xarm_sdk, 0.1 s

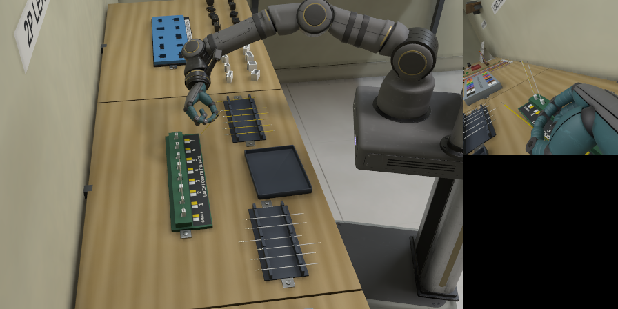R 530 215 914, -71 53 -47, 60 80 -2, 0, tips 15 33 90, 17 42 92, 6 37 58. Base. Camera 324 1222 1647, 12 -77 -63, -99 -16 0
arm.set_servo_cartesian([530.3, 215.4, 913.5, -177.6, -62.3, 140.9])
arm.set_gripper_position(0)
arm.move_thumb(14.9, 33.4, 90.4)
arm.move_index(16.6, 41.9, 91.6)
arm.move_middle(5.8, 36.7, 57.5)
base.move(0.0, 0.0, 0.0)

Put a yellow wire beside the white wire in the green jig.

arm.set_servo_cartesian([545.2, 277.7, 923.3, -173.2, -77.2, 121.5])
arm.move_thumb(14.9, 37.3, 88.4)
arm.move_index(17.0, 38.3, 89.4)
arm.move_middle(5.8, 36.7, 57.0)
base.move(0.0, -0.1, 0.0)
